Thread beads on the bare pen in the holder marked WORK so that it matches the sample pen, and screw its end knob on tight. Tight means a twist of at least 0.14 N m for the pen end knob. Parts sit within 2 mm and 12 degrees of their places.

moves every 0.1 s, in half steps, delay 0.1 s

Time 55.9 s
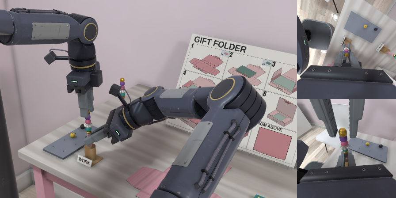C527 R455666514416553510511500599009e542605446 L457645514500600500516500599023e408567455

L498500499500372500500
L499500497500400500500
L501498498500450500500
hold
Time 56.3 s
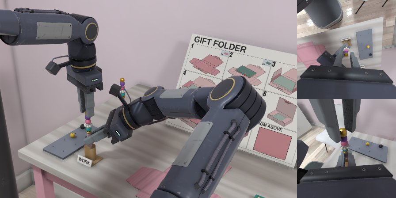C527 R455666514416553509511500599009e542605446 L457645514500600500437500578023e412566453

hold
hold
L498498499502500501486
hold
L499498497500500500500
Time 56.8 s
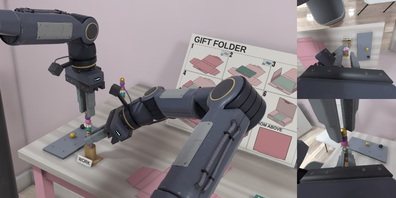C527 R455666514416553509511500599009e542605446 L457645514500600500432500573023e412566452

L499500497
hold
hold
L498500499500526500500
L498500499500574500500
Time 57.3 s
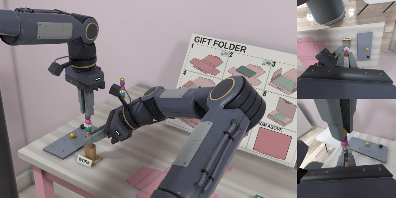C527 R455666514416553509511500599009e542605446 L457645514500600500432500574013e412566452

L498500499500612500500
L499500497500624500500
L499500497500628500500
L499500497500630500500
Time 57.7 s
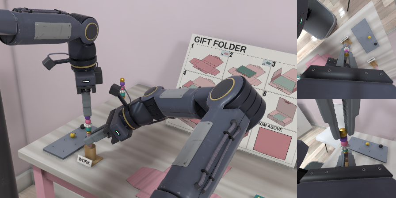C527 R455666514416553509511500599009e542605446 L457645514500600500491500600013e409567455

L499500497500628500500
L499500497500628500500
L499500497500626500500
L499500497498626499500
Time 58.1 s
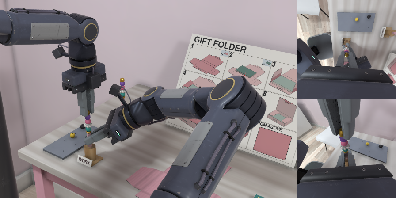C527 R455666514416553510511499599009e542605446 L457645514500600500573500568013e406567457

L499500497500626500500
L499500497500628500500
L499500497500626500500
L499500497500628500500
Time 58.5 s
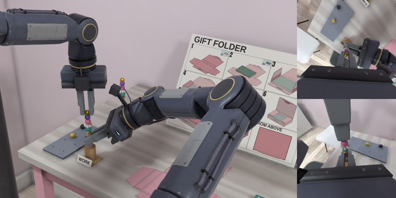C527 R455666514416553510511499599009e542605446 L457645514500600500599500485012e402569460

L499500497500626500500
L499500497500626500500
L499500497500626500500
L499500497500626500500
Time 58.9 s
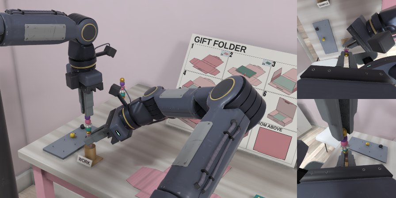C527 R455666514416553510511499599009e542605446 L457645514500600500549500413012e400570462

L499500497500626500500
L498500499500628500500
L498500499500626500500
L498500499500628500500
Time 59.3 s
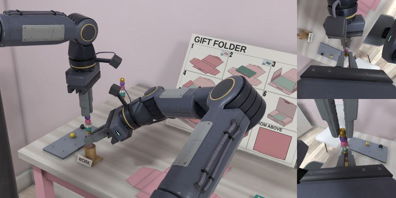C527 R455666514416553510511499599009e542605446 L457645514500600500463500407012e397572465

L498500499500626500500
L498500499500628500500
L498500499501626498500
L498500499501626498500
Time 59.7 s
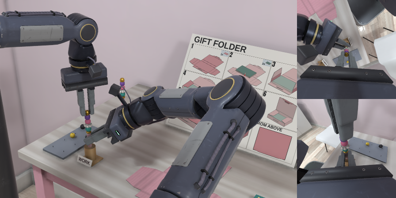C527 R455666514416553510511499599009e541605446 L457645514500600500404500472012e395574468

L499500497500602500509
L499498497502552501500
hold
hold
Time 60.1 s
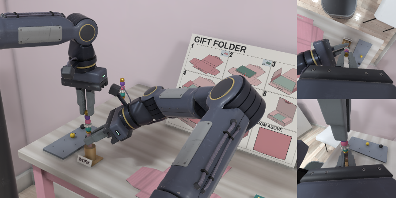C527 R455666514416553509511499599009e541605446 L457645514500600500408500538012e392576470

hold
hold
L501500498500474500500
L501500498500426500500
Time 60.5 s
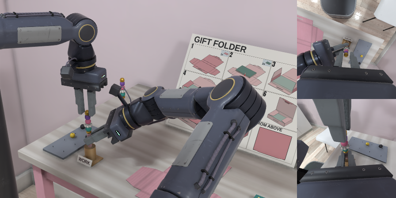C527 R455666514416553509511500599009e542605446 L457645514500600500407500537021e392575470

L501498498500388500500
L499498497500374500500
L499498497500372500500
L499498497500374500500
